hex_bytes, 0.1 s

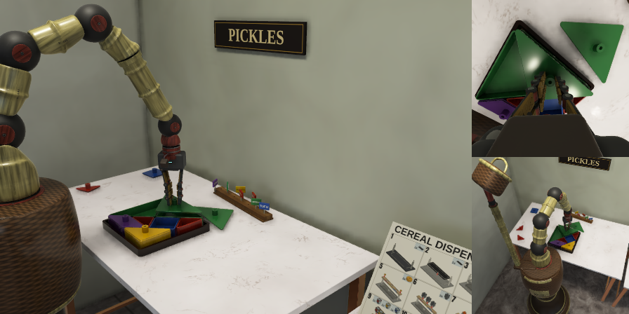R -233 659 1543, 0 100 1, 99 0 -14, 21. Base. Camera 757, 0 31 95, 100 1 0

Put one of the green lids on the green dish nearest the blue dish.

8027FA800800800800FF3800800800
